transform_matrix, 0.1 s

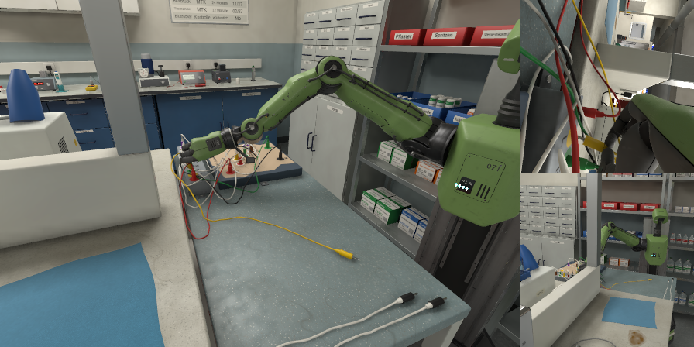R 676 -557 92, 43 -79 -44, 90 42 13, 0, tips 17 37 106, 19 52 108, 7 45 63, -10 43 56. Base. Camera 893 177 411, -50 -74 -45, -83 56 1
matrix: -0.084 0.897 0.435 0.676 0.450 0.423 -0.787 -0.557 -0.889 0.130 -0.439 0.092; gripper: 0.000; thumb: 0.017 0.037 0.106; index: 0.019 0.052 0.108; middle: 0.007 0.045 0.063; ring: -0.010 0.043 0.056
base: 0.000 0.000 0.000

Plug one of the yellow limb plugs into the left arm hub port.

matrix: -0.084 0.897 0.433 0.676 0.450 0.422 -0.787 -0.557 -0.889 0.129 -0.440 0.088; thumb: 0.018 0.045 0.102; index: 0.020 0.045 0.104; ring: -0.010 0.043 0.055
